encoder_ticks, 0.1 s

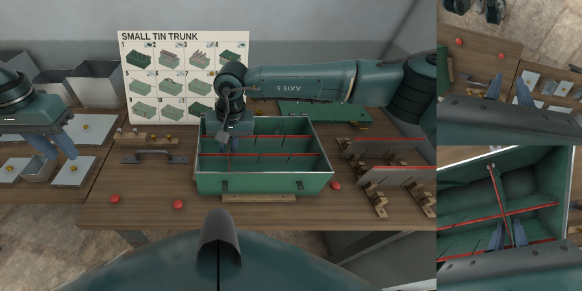R joints 90 17 -100 89 -90 80 -108, 465 -27 873, 1 0 -100, 0 100 0, 20. L joints -28 116 31 124 109 -78 45, 354 307 990, 0 0 -100, 0 100 0, 30. Torso joints 359. Base. Head 0 48. Camera 108 0 1285, 67 0 -74, 0 -100 0
3076,2243,910,3060,1027,2958,819,20,1733,3369,2399,3463,3293,1164,2563,30,359,0,0,2048,2048,2595

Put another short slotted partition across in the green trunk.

3088,2245,918,3064,1037,2969,820,20,1733,3368,2399,3463,3293,1164,2563,30,359,0,0,2048,2049,2595
